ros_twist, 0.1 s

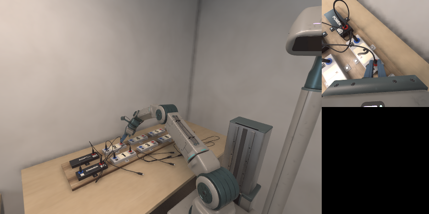R 52 -739 72, 46 -32 -83, -56 -83 1, 11. Base. Camera 504 187 646, -63 -72 -30, -76 65 4

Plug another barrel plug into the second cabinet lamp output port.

twist: {linear: {x: 0.000, y: -0.001, z: -0.013}, angular: {x: 0.00, y: 0.00, z: 0.00}}
gripper: {position: 0.000}
cmd_vel: {linear: {x: 0.000, y: 0.000}, angular: {z: 0.00}}
